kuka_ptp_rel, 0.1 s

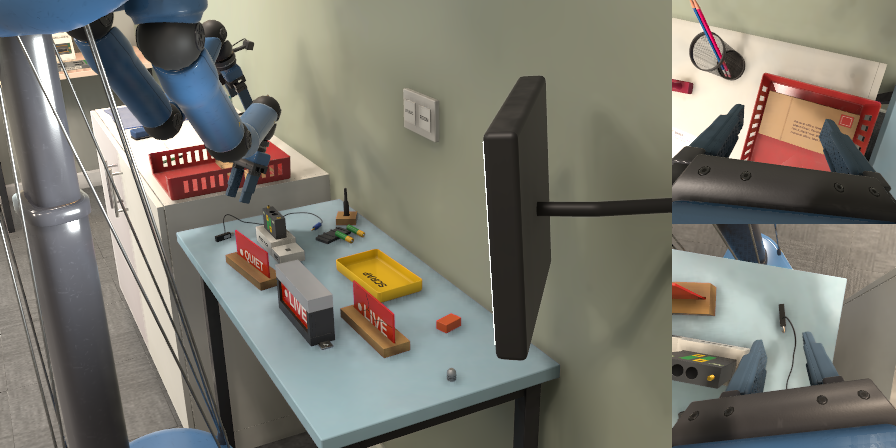R joints -45 38 55 20 -111 40, 384 189 105, -45 0 -90, -14 99 7, 46. L joints 31 31 97 3 -103 142, 586 509 260, 39 17 -90, -9 -97 -22, 94. Torso joints 725. Base. Camera -508 -1575 824, 51 77 -38, 82 -57 -5

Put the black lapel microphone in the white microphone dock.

R: PTP_REL {A1 -0.40, A2 0.38, A3 -4.10, A4 0.29, A5 2.56, A6 0.82}
